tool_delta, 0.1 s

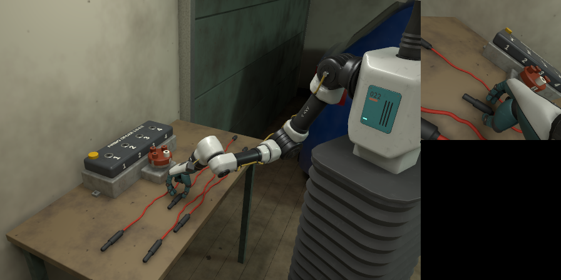R -94 719 948, -4 100 -8, -90 0 43, 29, tips 15 25 124, 23 68 126, 6 69 125, -10 40 66, -22 39 60. Base. Camera 1567, 1 47 88, 100 -3 0

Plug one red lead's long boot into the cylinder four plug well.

R499500512500500500501t500500500i500501500m500500500r500500500l500500500 B500500500
